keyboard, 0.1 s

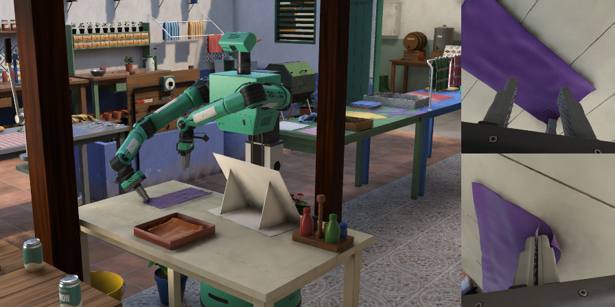R -404 862 2666, 59 79 -17, -76 62 22, 2. L -216 719 2692, -6 100 2, -21 0 -98, 47. Base. Camera 887, 0 24 97, 100 1 0

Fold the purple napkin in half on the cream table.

R> a1 r1 s1 x2
